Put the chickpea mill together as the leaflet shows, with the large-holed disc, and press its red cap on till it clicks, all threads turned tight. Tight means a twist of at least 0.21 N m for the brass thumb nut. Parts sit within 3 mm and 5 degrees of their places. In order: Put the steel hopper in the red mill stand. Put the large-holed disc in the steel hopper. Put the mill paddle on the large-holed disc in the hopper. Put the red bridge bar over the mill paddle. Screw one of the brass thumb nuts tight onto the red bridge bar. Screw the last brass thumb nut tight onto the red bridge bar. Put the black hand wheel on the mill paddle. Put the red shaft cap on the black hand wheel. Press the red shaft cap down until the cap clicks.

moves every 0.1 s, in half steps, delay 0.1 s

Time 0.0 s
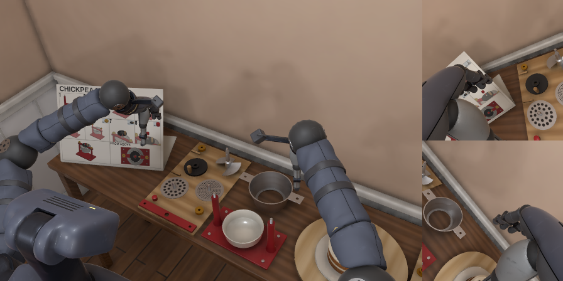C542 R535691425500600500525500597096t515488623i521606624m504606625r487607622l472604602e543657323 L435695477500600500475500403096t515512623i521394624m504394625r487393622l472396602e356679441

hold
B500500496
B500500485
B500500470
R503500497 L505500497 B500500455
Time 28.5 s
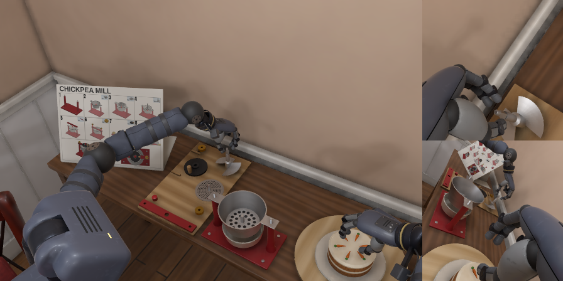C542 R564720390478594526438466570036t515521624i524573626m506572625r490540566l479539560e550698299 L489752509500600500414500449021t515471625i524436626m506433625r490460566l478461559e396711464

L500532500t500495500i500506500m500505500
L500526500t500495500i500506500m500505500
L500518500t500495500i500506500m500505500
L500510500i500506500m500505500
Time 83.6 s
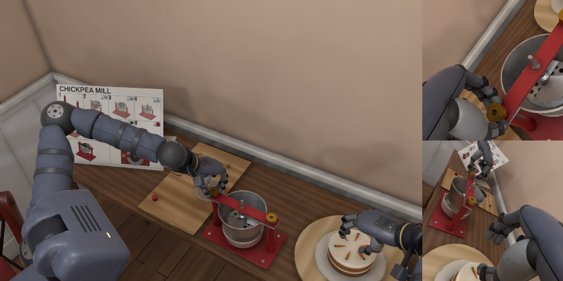C542 R564720390478594526438466570036t515521624i524573626m506572625r490540566l479539560e550697299 L479736449499600499409499460021t516473624i523438625m506437625r490457556l478458551e380668458

L500502500499574498500e479554517
L500502502498574500500e488576524
L500504502498576500500e504586524
L500504502500582500500e526590521
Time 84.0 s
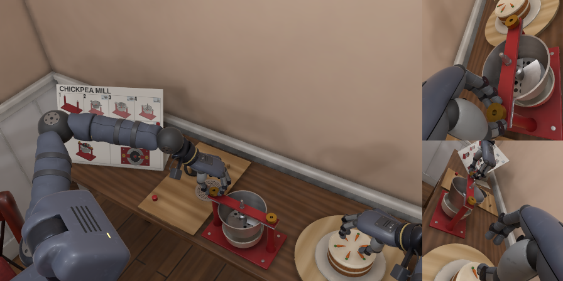C542 R564720390478594526438466570036t515521624i524573626m506572625r490540566l479539560e550697299 L479736449499600500401499514021t516473624i523438625m507437625r490457556l478458551e377682462

L500504502500592500500e546580516
L500504502498600501500
L500504502498606501500
L501504502498586500500
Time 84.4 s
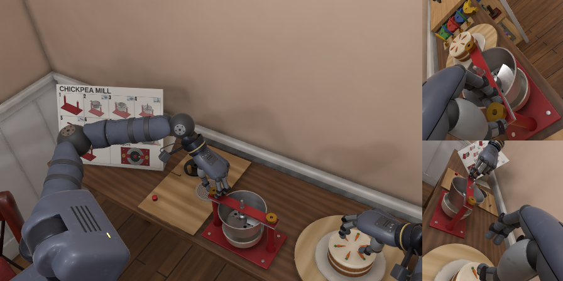C542 R564720390478594526438466570036t515521624i524573626m506572625r490540566l479539560e550697299 L479736449499600500433499574021t516473624i523438626m507437625r490457556l478458551e390694465

L501504502498544500500
Lt498479493
hold
L501504502501500502500
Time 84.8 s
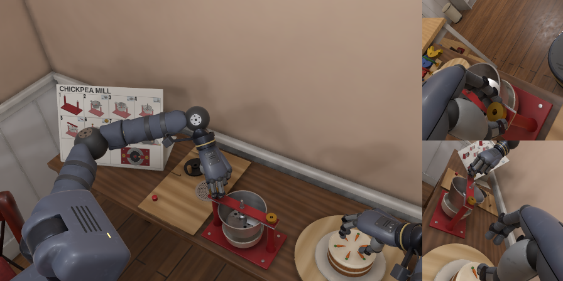C542 R564720390478594526438466570036t515521624i524573626m506572625r490540566l479539560e550697299 L478736449500600500458500591021t516473624i523438626m507436625r490457556l478458551e394695464

hold
hold
L501502502t499490497i499505498m499505498
L504502501500498500500t500499500i500500501m500501500
L515502500496494499500t500501500i500499500m500499500
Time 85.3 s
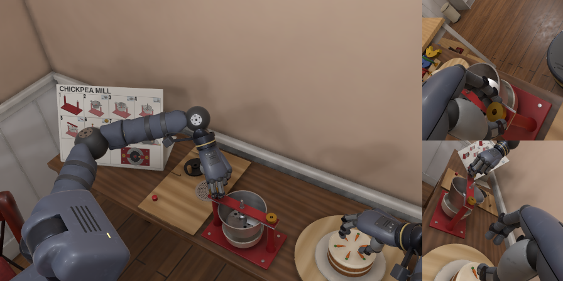C542 R564720390478594526438466570036t515521624i524573626m506572625r490540566l479539560e550697299 L478736449500600500458500591021t515473624i523437625m506436625r490457556l478458551e395695464

L524504496493488496500t500502500i500497500m500497500
L532504487493482496500t498502499i500496499m500495500
L533502477496478499500t498501499i500493500m500494500r500501502l500501501
L526500469500476502500t498498499r501504504l501502505e504488499
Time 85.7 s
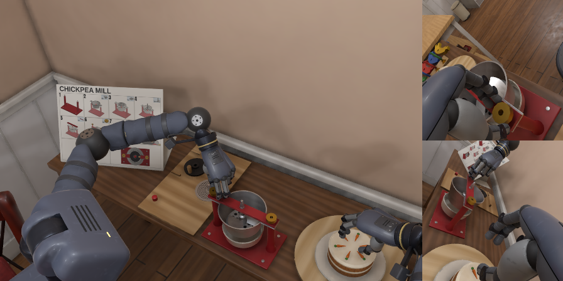C542 R564720390478594526438466570036t515521624i524573626m506572625r490540566l479539560e550697299 L483736448502600497449504586034t516482625i524434625m507432625r490457556l478458551e396697464

L517500465500476500500t500494499r500501505l500501504
L504500466498478500500t503492500r500501503l501502504
L492500473498476500500t507491500r500499505l501501504
L479500484500476502500t510493501l501501504
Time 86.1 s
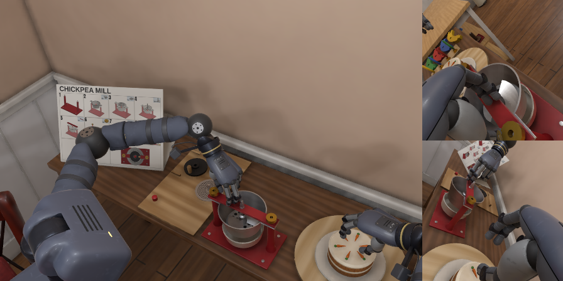C542 R564720390477594526438466570036t515521624i524573626m506572625r490540566l479539560e550697299 L487736442503600497436504577035t508479623i524429626m507429625r490459561l478461556e393695465

L469502499500476502500t510498501
L468502513500474502500t508503501r500500502
L473504526500474500500t505507501l500500501
L483504535500476500500t502510502r500501501
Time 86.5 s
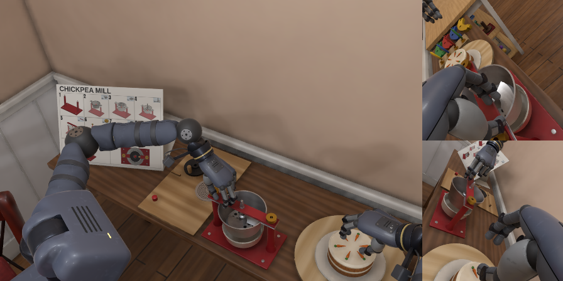C542 R564720389478594526438466570036t515521624i524573626m506572625r490540566l479539560e550697299 L482736442503600498424504565024t520468623i524429626m507429625r490459565l479461559e384694465

L493504537498476501500t497512502r500501501
L508502535498476500500t495511501
L522502528500476500500t493508500e504488499
L533500516500476500500t492504500
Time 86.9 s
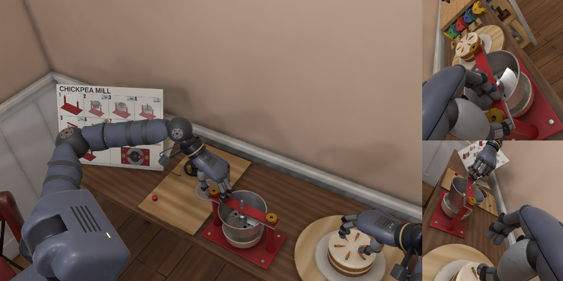C542 R564720390478594526438466570036t515521624i524573626m506572625r490540566l479539560e550698299 L481736449504600498414504551038t522482625i524429626m507429625r490460566l479461560e381693464

L536498503500476500500t492499500
L535500490500476500500t493495500
L530500481500476500500t496490499
L517500473500478500500t501488499
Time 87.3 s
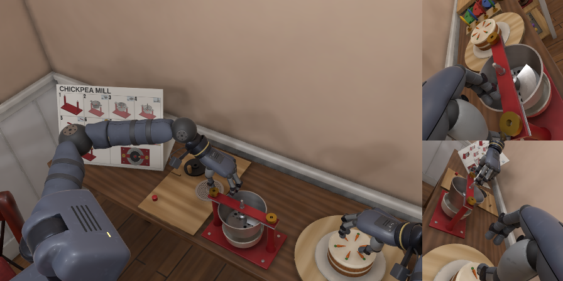C542 R564720390478594526438466570036t515521624i524573626m506572625r490540566l479539560e550697299 L488736450504600499407504535045t509489625i524429626m507429625r490460566l479461560e386690464

L503500472500478500500t505488499
L485500476500476500500t510490500
L471502484500476500500t510496501
L464502497498476500500t510503502
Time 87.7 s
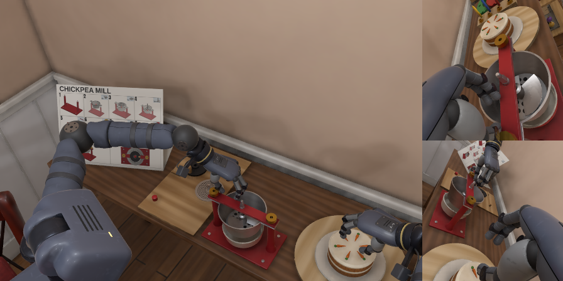C542 R564720390477594526438466570036t515521624i524573626m506572625r490540566l479539560e550697299 L488736445504600500402504520025t510469622i524429626m507429625r490460566l479461560e383688464

L462504511498474501500t508508502e462490497
L467506523500474502500t504513503e466488496
L477504533500476502500t498515503
L493504535500476500500t495514502
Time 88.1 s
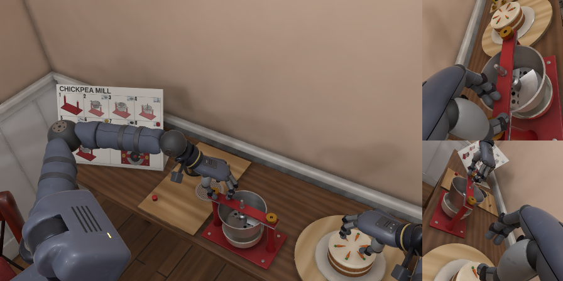C542 R564720389478594526438466570036t515521624i524573626m506572625r490540566l479539560e550698299 L482736447504600500400504503028t524472624i524429626m507429625r490460566l479461560e376686463

L508502535500476500500t493510501
L522502528500478500500t492503500
L532502520500478500500t492498499
L535502509500476500500t492492499
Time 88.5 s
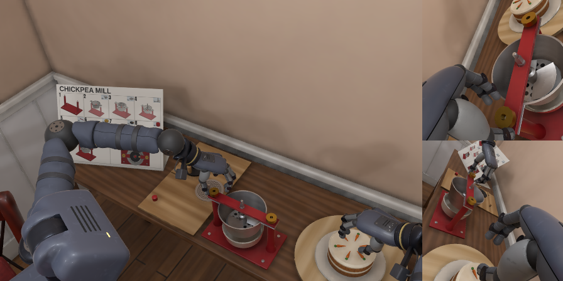C542 R564720390478594526438466570036t515521624i524573626m506572625r490540566l479539560e550698299 L483736453504600500401504486047t518491625i524429626m507429625r490460566l479461560e379685463

L534500496500476500500t496487499
L524500485500476500500t502485499
L512500476500476500500t507486499
L495500470500476500500t511490500
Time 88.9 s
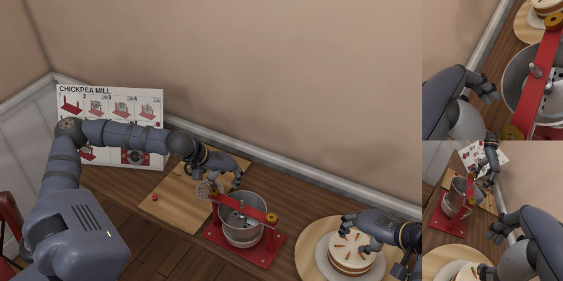C542 R564720390478594526438466570036t515521624i524573626m506572625r490540566l479539560e550697299 L489737453504600501405504470034t505479623i524429626m507429625r490460566l479461560e385683463

L480500472500476500500t511497501
L468502482500476500500t510504502
L463504493500476500500t506509502e484492498
L463504507500476500500t502513503e478492499
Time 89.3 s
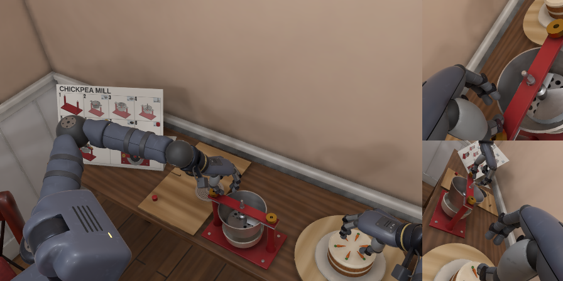C542 R564720389477594526438466570036t515521624i524573626m506572625r490540566l479539560e550697299 L485736449504600502411504455021t520465622i524429626m507429625r490460566l479461560e384682463

L468504521500474500500t497515503
L478504532500474502500t494513502
R499500504 L491504537500476502500t493509501
R500500502 L507502537500476500500t492503500
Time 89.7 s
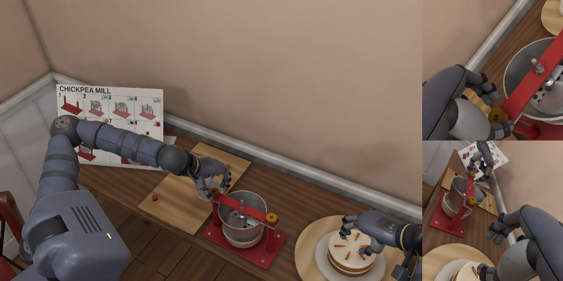C542 R564720389478594526438466570036t515521624i524573626m506572625r490540566l479539560e550698299 L480736452503600502420504440040t523484625i524429626m507429625r490460566l479461560e382681463

L521502532500476500500t491497500
L527500523500476500500t492490499
L530500514500476500500t497485499
L527500499502476499500t503483499
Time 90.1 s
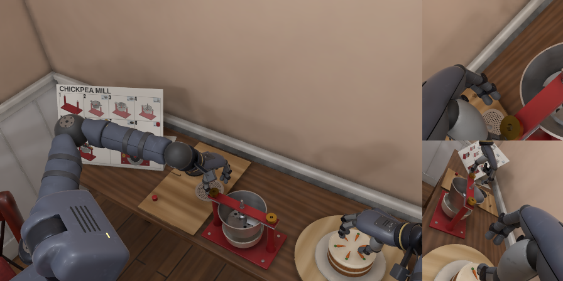C542 R563720390478594526438466570036t515521624i524573626m506572625r490540566l479539560e550698299 L483737458502600502432503427047t506491624i524429626m507429625r490460566l479461560e389681463

L521500483502476499500t509485500
R503500497 L508500469500476500500t511491500e539484491
L494502466500476500500t511498501
L479502470500476500500t509505502
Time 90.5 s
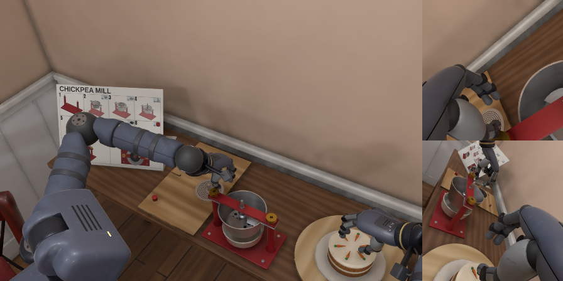C542 R564720390478594526438466570036t515521624i524573626m506572625r490540566l479539560e550698299 L486736455502600504444504417023t512467622i524429626m507429625r490460566l479461560e396678461

R498498501 L467504475500476500500t506510502
L464504489500476502500t501514503
L464502503500476502500t496515503
L468502519500476500500t494513502
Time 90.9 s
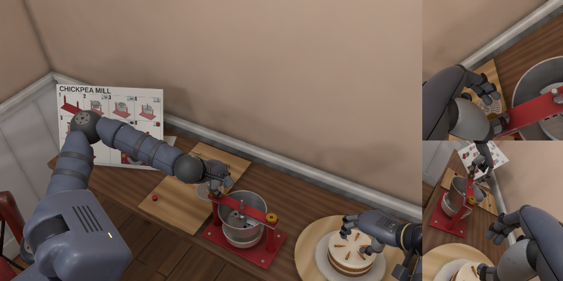C542 R564720389478594526438466570036t515521624i524573626m506572625r490540566l479539560e550698299 L481737451502600504459504409029t525473624i524429626m507429625r490460566l479461560e397678461

R498500501 L474502529500478500500t493508501
R497500503 L484502525500484502500t492502500
R498500501 L494502515t491496499
Lt491492499
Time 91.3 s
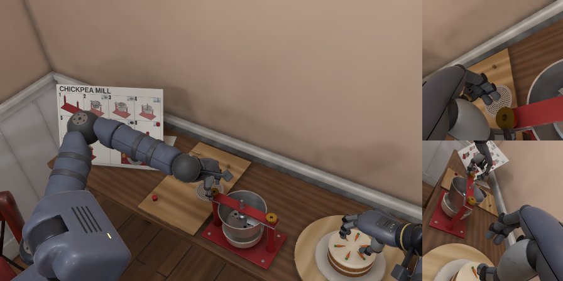C542 R564720390478594526438466570036t515521624i524573626m506572625r490540566l479539560e550698299 L477737455501600504471504404045t519489625i524429626m507429625r490460566l479461560e395678461

Lt493489499
Lt495488499
L499500504t499489499
L502500515500490498500t502492499
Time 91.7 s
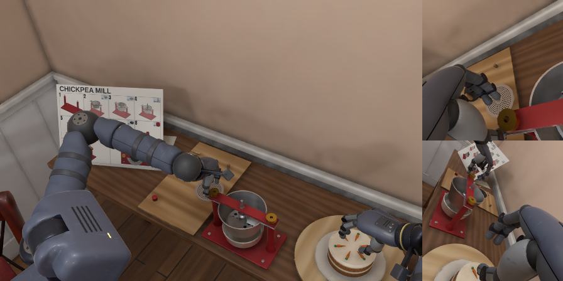C542 R564720390478594526438466570036t515521624i524573626m506572625r490540566l479539560e550698299 L477737455501600504471504404036t510480624i524429626m507429625r490460566l479461560e395678461

L508500527500482498500t503494499e511492497
L516500529500478500500t505492499e524492494
L521500524502476500500t507487499
L526498511502476499500t511481499
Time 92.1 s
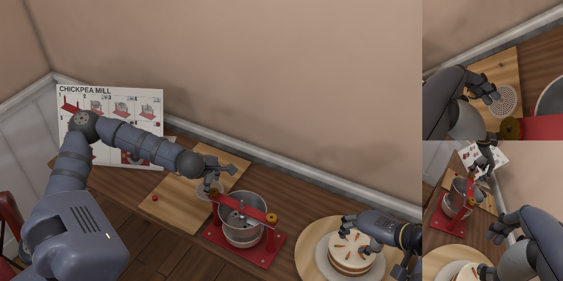C542 R563720389478594526438466570036t515521624i524573626m506572625r490540566l479539560e550698299 L478737458500600503483503402046t504491624i524429626m507429625r490460566l479461560e400677461

L527498499500476498500t515476499
L531500483500474498500t518477499
L533498469500474498500t524480499
R509504498 L523498458500476498500t528486500
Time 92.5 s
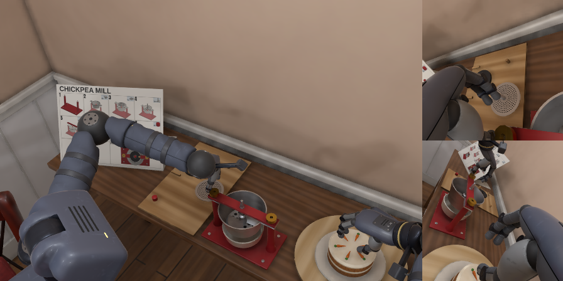C542 R563719390478594526437466570036t515521624i524573626m506572625r490540566l479539560e550698299 L480737457499600504500504400030t494474620i524429626m507429625r490460566l479461560e408677459

L511500455500476498500t531493501e540482481
R509504496 L503498462500480498500t534503503e527474482
L501498471500486498500t532512505e516480487
L507500481500492498500t529520507e510490492
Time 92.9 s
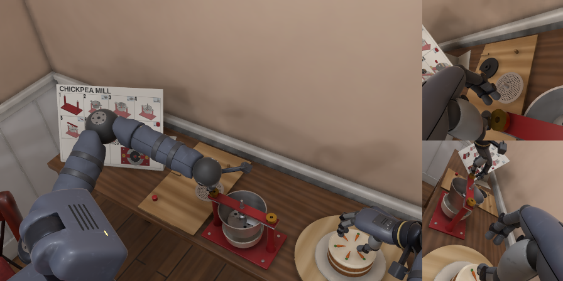C542 R563719390478594526437466570036t515521624i524573626m506572625r490540566l479539560e550698299 L477737452498600504514505401007t505451615i524429626m507429625r490460566l479461560e411673457

Lt526527508
Lt523532508
L522502485499500498500t524537507
R507506498 L522502485t525542507
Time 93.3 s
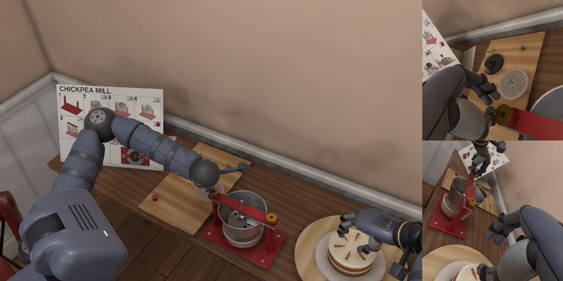C542 R563719390478594526438466570036t515521624i524573626m506572625r490540566l479539560e550698299 L476737452498600505517505402008t510452616i524429626m507429625r490460566l479461560e411673457

Lt525546506
L523504483t525549505i500499500m500499500
R509504496 L513506489t525549503e503488495
L502514500t525539499e493480494
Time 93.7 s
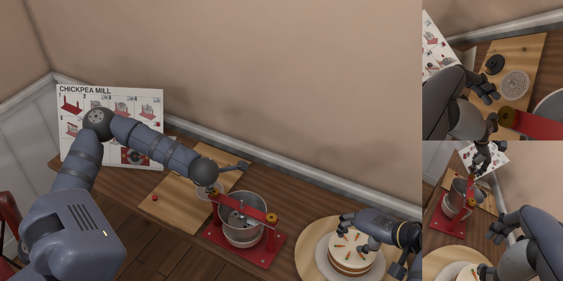C542 R563719389478594526438466570036t515521624i524573626m506572625r490540566l479539560e550698298 L477735450500600504516504401042t521485625i524429626m507429625r490460566l479461560e411672456

L491494512t494494501e487478495
R492496506 L485476509t484477503e486482497
L489474503500498500500t484476502
L500480498t491485500
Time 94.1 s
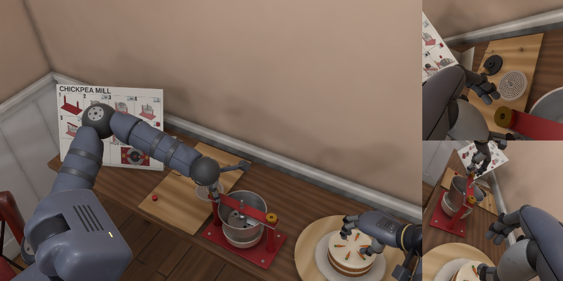C542 R563720390478594526438466570036t515521624i524573626m506572625r490540566l479539560e550698299 L475734452499600504517504401045t521488625i524428626m507428625r490460566l479461560e408668455

L515490489500500500500
L522496485
R500498498 L515500489
R501498496 L508504494
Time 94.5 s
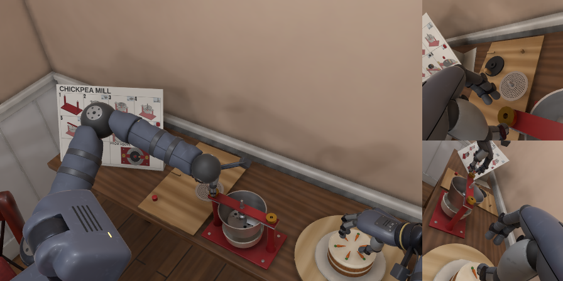C542 R564720390478594526438466570036t515521624i524573626m506572625r490540566l479539560e550698299 L478732450499600504517504402036t516479625i524428626m507428625r490460566l479461560e411667454

L502514499
L500524500
L500524500
L500518500
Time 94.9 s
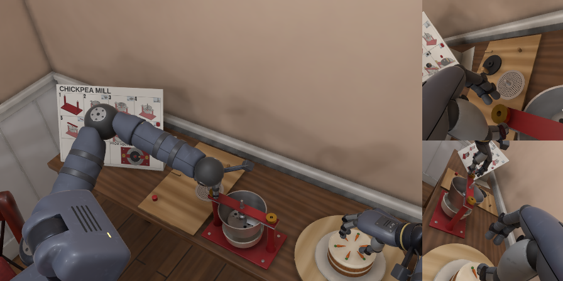C542 R564720390478594526438466570036t515521624i524573626m506572625r490540566l479539560e550698299 L479735450499600504517504402035t516479625i524428626m507428625r490460566l479461560e412669455

hold
L498502500
hold
hold
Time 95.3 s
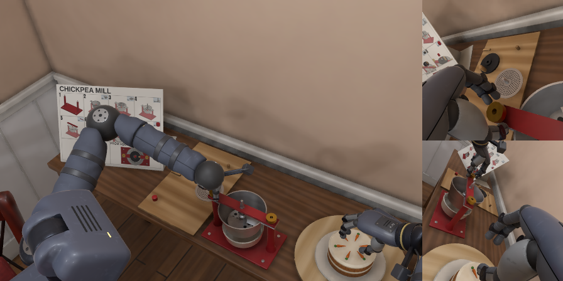C542 R564720390478594526438466570036t515521624i524573626m506572625r490540566l479539560e550698299 L478737449499600504517504402035t516479625i524428626m507428625r490460566l479461560e413670455

L500498500500504500500t499495500i500506500m500504500
L500498500500506500500t499494500i500507500m500505500
L500498502500508500500t500494500i500507500m500505500
L500500502500510500500i500507500m500505500
L500500500500514500500t500499499i500507499m500505500
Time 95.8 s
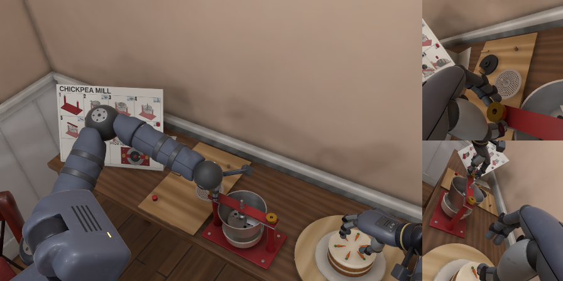C542 R564720390478594526438466570036t515521624i524573626m506572625r490540566l479539560e550698299 L479737450499600504512504401026t515475625i524435626m507433625r490460566l479461560e411670455

L500500500500522500500i500505499m500505500
L500500500500534500500t500496499m500501500e471496507
L499500498500542500500t501483496i499508498m499505498r500500499l500499499
L497500495500550500500t502472491i498513495m499509495r500500497l501500497
